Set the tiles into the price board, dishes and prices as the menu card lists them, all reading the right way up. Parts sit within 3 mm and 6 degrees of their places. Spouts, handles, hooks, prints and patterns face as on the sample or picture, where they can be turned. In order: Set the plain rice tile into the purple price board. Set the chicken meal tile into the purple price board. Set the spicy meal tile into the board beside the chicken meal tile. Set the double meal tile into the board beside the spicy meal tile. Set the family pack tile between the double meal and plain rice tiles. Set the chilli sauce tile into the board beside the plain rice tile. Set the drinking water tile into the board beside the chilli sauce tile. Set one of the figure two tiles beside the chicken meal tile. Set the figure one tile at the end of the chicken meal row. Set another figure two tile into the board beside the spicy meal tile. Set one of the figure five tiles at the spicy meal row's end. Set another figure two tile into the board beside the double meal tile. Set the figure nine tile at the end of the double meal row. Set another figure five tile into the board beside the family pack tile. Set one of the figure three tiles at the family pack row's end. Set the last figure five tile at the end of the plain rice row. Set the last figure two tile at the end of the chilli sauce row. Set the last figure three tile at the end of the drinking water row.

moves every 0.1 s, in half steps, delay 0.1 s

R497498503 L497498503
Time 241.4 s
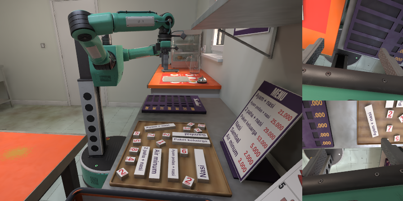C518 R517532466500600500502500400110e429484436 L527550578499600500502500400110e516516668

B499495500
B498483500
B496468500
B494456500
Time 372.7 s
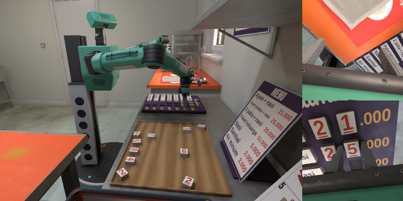C518 R555601513500600500489500401034e502515442 L528550620499600500558500418110e478513696

R496470496
R495470480500498500500
R493472460500494500506
R486480430500490500500e466494452
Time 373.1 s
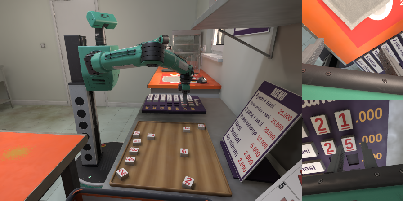C518 R554595509500600500491500400040e499513438 L528550620499600500558500418110e478513696

R483490403500484500500e451496436
R479496382500478500500e438506426
R477498371500474500500e429514422
R475498369500474500500e428514430
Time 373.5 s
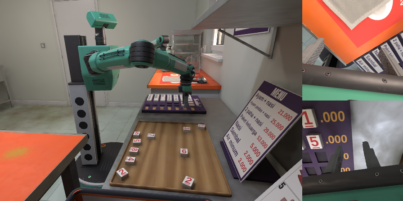C518 R550594485500600501507501400040e485513422 L527550620499600500558500418110e478513696

R475500369499474501500e427514437
R477500371499474501500e429516446
R477498371500474500500e429516451
R477498371500474500500e428516456
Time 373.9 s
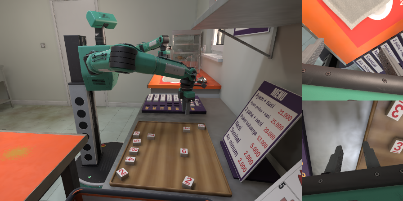C518 R545594457500600501526501404040e468516409 L528550620499600500558500418110e478513696

R477498371499474499500e432514463
R477498371497474500500e439512470
R475498372499474501500e443516474
R475498372500472500500e447516479
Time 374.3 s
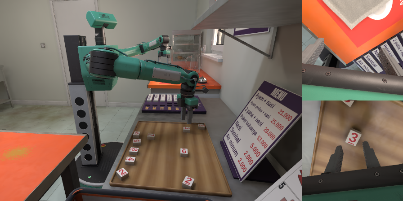C518 R541594432500600501543500410040e456519403 L527549620499600500558500418110e478513696

R477498371499472499500e458510485
R477496371497474500500
R475496372499474501500
R477496373500474500500
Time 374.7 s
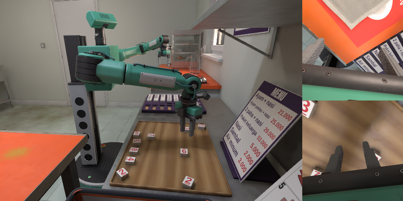C518 R536594400500600501562501421040e444523398 L527549620499600500558500418110e478513696

R478498372499474499500
R478500372499472499500
R477500373497472500500e517500503
R478502381497474500500e528496506
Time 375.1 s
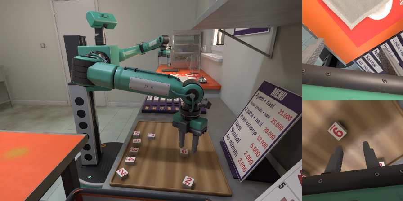C518 R531595371500600501576500435040e442524398 L527549619499600500558501418110e478513696

R480502389499476499500e539496510
R485504415499482499500e538502511
R490506440497488500500
R495504469497492500500
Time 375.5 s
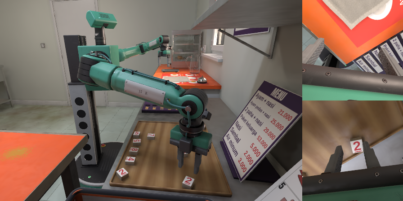C518 R528596352500600501585500447040e449524400 L527550619499600500558501418110e478513696

R497500489
R499498499
hold
hold
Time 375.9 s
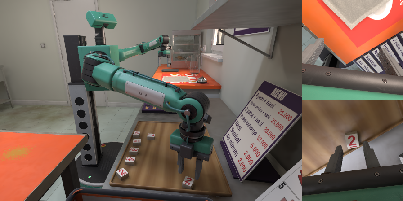C518 R528597350501600500585500448040e450525400 L527550620499600500558501418110e478513696

hold
hold
hold
R497496506
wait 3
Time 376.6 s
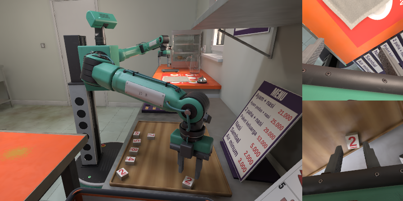C518 R528597350501600500585500448040e450525400 L527550620499600500558501418110e478513696

R499508501
R499520501
R499526501
R499526501
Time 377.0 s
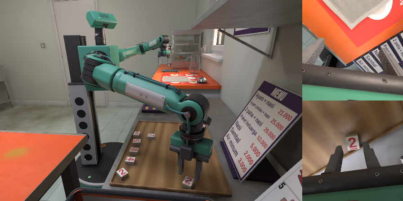C518 R528600350500600500585500448040e451526400 L527550620499600500558501418110e478513696

R497518503
R497512503
R499506501
R499502501
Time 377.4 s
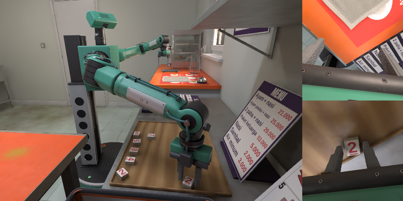C518 R528605350501600500585500448040e452527400 L527550620499600500558501418110e478513696

hold
hold
R497496503500500500460
hold
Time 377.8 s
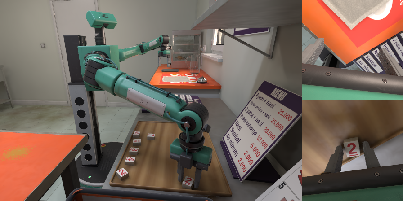C518 R528605350500600500585500448030e452527401 L527550620499600500558501418110e478513696

hold
hold
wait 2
R499488501
R499476501
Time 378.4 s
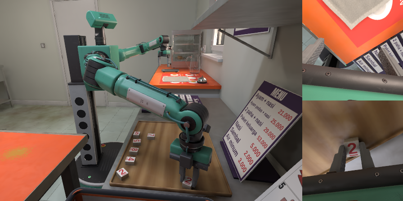C518 R528604350500600500585500448027e452527400 L528550620499600500558501418110e478513696

R498464504
R497456508
R499454523500502500500
R502460540500504500500
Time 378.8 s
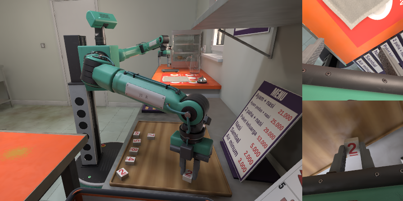C518 R528596352501600500585500447027e448525399 L527550620499600500558501418110e478513696

R505472569500510500500
R506486596500516500500e465494492
R508494616500520500500e472494494
R511496628501524499500e482498495
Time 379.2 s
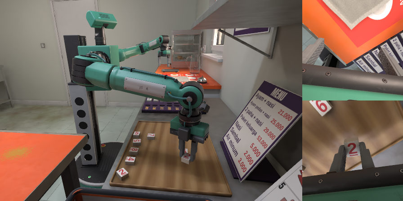C518 R530593371501600499579499439027e440524397 L527550620499600500558501418110e478513696

R509496632503524500500e494502497
R509498632501524501500e504498502
R509500632501524501500e514494503
R510498633501524499500e521494505
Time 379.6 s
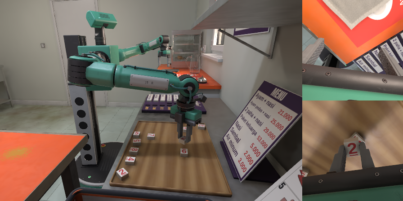C518 R532593399500600500566499425027e439523397 L527550620499600500558501418110e478513696

R510498633501524499500e534486509
R510498633501524501500e545484513
R512496632501524501500e551484516
R511498630500524500500
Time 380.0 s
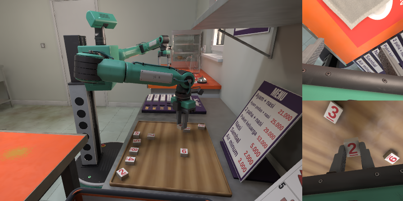C518 R535592427500600500552500414027e447521399 L528550620499600500558501418110e478513696

R511500630501524499500
R511498630503524500500
R511498630503526500500e574478535
R511498630500526500500e584476545
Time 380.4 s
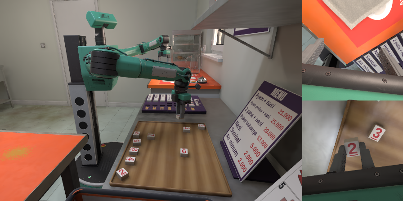C518 R537593455500600500535500406027e461517405 L528549620499600500558501418110e478513696

R509496632500524500500e582478549
R509498629501524499500e583484556
R509498629501524499500e585486563
R509498629500524500500e586488570
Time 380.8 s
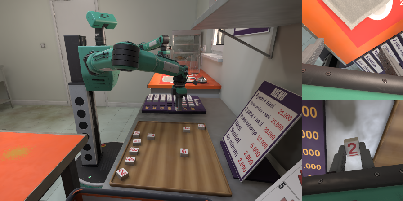C518 R540592484500600500517500402027e479513417 L528549620499600500558501418110e478513696

R509500629500524500500e585488582
R512502629501524499500e578492583
R509506623503524500500e573500585
R507510612503522500500e564502585
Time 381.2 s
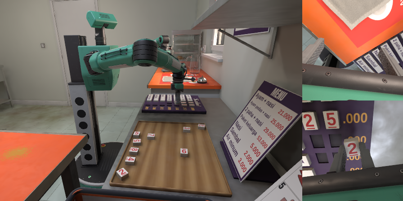C518 R542594512500600500499500400027e496511435 L528550620499600500558500418110e478513696

R506510588501516499500
R503510561501510499500
R501506533501506499500
R500504511
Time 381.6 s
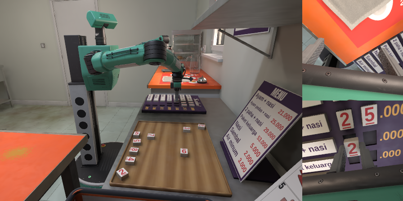C518 R543596526500600500490500400027e504512446 L528550620499600500558500418110e478513696

hold
R499500499500500500500
R499498499
hold
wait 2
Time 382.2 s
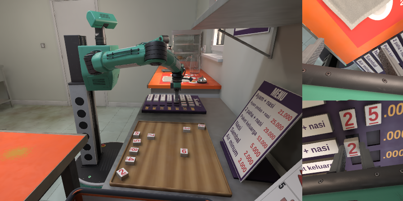C518 R543596526500600501490501401027e504512447 L527550620499600500558500418110e478513696

R499500496
hold
hold
R497498497
hold
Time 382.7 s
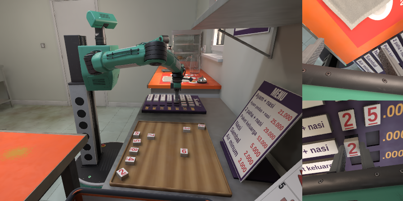C518 R543596526500600501490501401027e504512446 L527550620499600500558500418110e478513696

hold
R499508501
R499516501
R499520499
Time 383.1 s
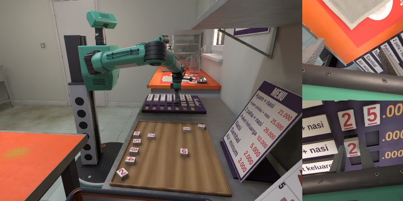C518 R543598526500600500490500401027e504513446 L527550620499600500558500418110e478513696

R499518499
R497514500
R497508500
R497504500
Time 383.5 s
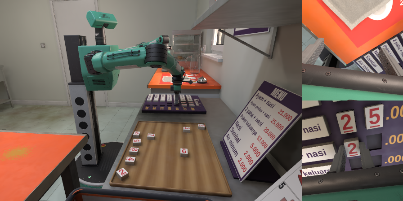C518 R543602526500600501490501401027e505515447 L528550620499600500558500418110e478513696

hold
hold
R499500499500500500510
R499500499500500500507
hold
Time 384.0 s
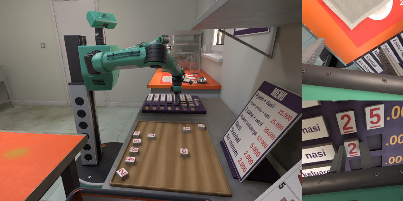C518 R543602526500600500490500401037e505515447 L527550620499600500558500418110e478513696

hold
R497498500
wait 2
R499492499
R499484499
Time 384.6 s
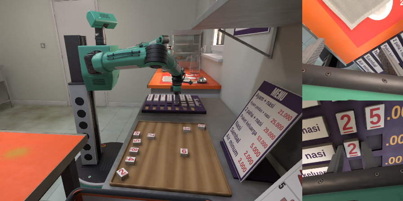C518 R543602526500600500490500401034e505515447 L527550620499600500558500418110e478513696

R499476499
R499470496e497484500
R496470482e489484486
R494474462500500500512e481488471
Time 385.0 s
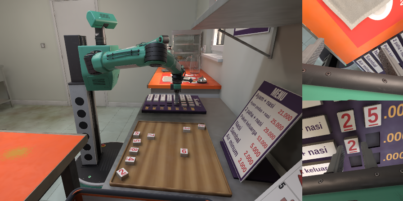C518 R543597525500600500490500400034e503512445 L528550620499600500558500418110e478513696

R493482435e469494452
R490490411500502500500e455500435
R489496392e444504426
R488496382500502500500e436504423
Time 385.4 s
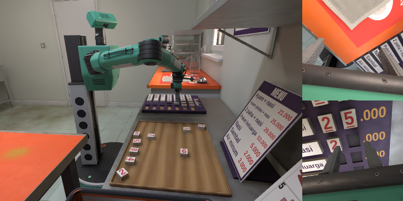C518 R542594510500600501489501401046e493511431 L527550620499600500558500418110e478513696

R488498379
R488500379500502500500
R488500379
R488498379e429512446
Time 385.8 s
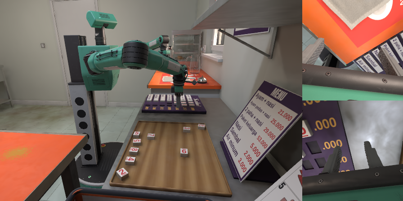C518 R540594484500600501488501401046e477514415 L527550620499600500558500418110e478513696

R488498379499502501500e431508453
R486498381e433512459
R486498381499502499500e430518461
R489498381499502499500e437516469
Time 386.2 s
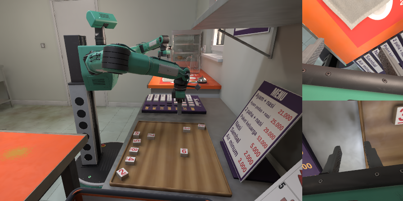C518 R537594457500600501487501401046e460517405 L528549620499600500558500418110e478513696

R488498382e443516474
R488498382499504501500e445518477
R488498382e454514483
R488498382e457510486
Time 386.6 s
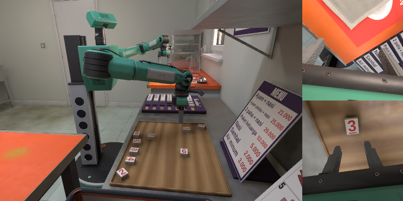C518 R535594431500600501485501401046e447521399 L527549620499600500558500418110e478513696

R488498382499502499500e465512489
R488500382e473510492
R489504387e485508495
R489506395500502500500e493504498
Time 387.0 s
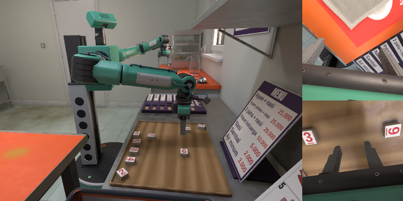C518 R533594405501600501484501401046e440523397 L527549620499600500558500418110e478513696

R491506421
R494504445497502500500
R495504472
R497500491
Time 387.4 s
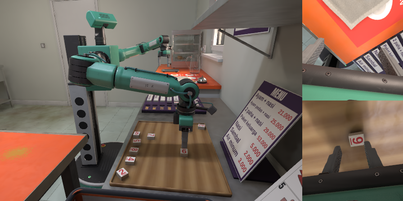C518 R531596389500600501483501402046e440524397 L527550619499600500558501418110e478513696

R499498499
hold
hold
hold
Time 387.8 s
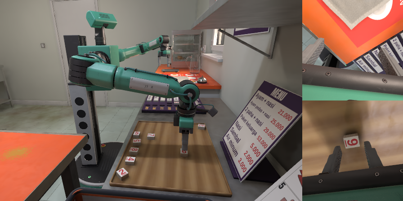C518 R531597388500600500483500402046e440524397 L527550620499600500558501418110e478513696

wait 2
R497496506
hold
R498496504
hold
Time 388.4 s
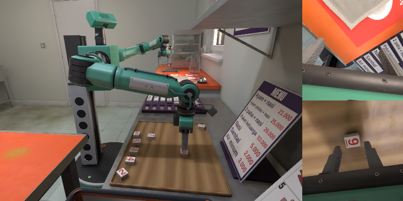C518 R531596389500600500483500402046e440524397 L527550620499600500558501418110e478513696

hold
R499510501
R496522501
R496528501
R499526501
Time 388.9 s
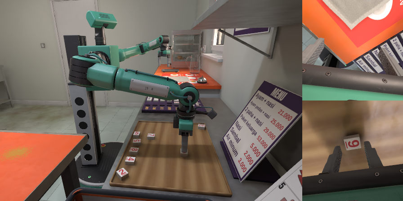C518 R531601389500600500483500402046e440524397 L528550620499600500558501418110e478513696

R499520501
R499514501
R497506503
R497502503
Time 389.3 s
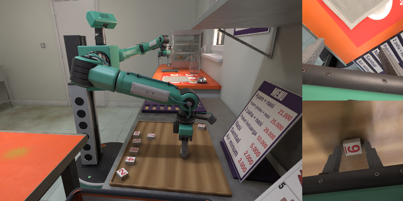C518 R531605389500600500483501402046e441525397 L528550620499600500558501418110e478513696

hold
hold
R499498501500500500460
R499498501500500500460
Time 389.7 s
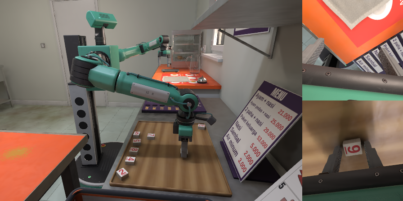C518 R531605389500600501483501402040e441525397 L527550620499600500558501418110e478513696

R499496501499500499460
hold
hold
hold
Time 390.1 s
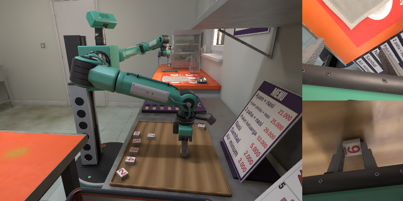C518 R531605389501600500483500402033e441525397 L527550620499600500558501418110e478513696

R499488501
R499476501
R497464503
R498456507
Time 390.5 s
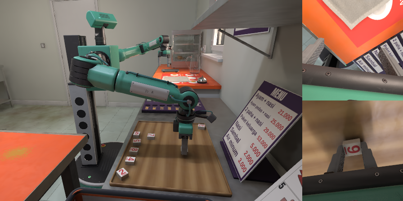C518 R531601389501600500483500402033e440525397 L528550620499600500558501418110e478513696

R501454521500496500500
R500460538500492500500
R504472565500480500500
R506484591501470501500e515488505
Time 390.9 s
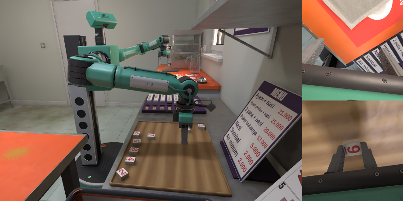C518 R532593397501600500490500400033e439524397 L527549620499600500558501418110e478513696

R508494611501462501500e525488506
R509496621500456500500e534486509
R509498623500452500500e538486511
R509496623501452499500e546488514
